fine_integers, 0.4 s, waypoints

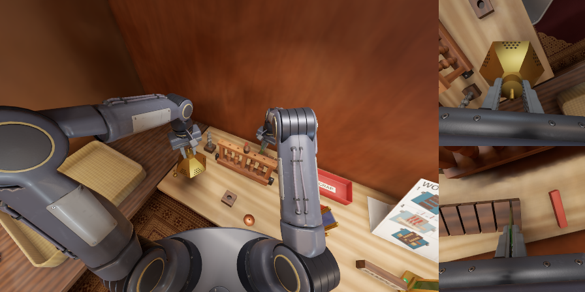R 596 -253 107, 0 0 -100, 64 77 0, 2. L 423 124 279, 0 0 -100, -45 89 0, 31. Base. Head 0 50. Camera 49 0 769, 64 0 -77, 0 -100 0
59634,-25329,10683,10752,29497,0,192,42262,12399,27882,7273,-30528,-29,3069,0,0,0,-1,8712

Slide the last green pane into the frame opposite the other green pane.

54841,-26628,23695,11021,29458,-44,0,42272,12401,27946,7276,-30534,-22,9,-11,-10,0,1,8712
